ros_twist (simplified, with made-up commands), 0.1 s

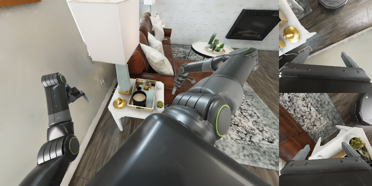R 228 -693 797, 0 0 -100, 0 100 0, 110. L 597 -47 898, 0 0 -100, 0 100 0, 110. Camera 106 -63 1388, 43 -49 -76, -75 -66 0

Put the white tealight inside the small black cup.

right_twist: {linear: {x: -0.003, y: -0.003, z: -0.072}, angular: {x: 0.00, y: 0.00, z: 0.00}}
right_gripper: {position: 0.110}
left_twist: {linear: {x: 0.004, y: -0.006, z: -0.074}, angular: {x: 0.00, y: 0.00, z: 0.00}}
left_gripper: {position: 0.110}
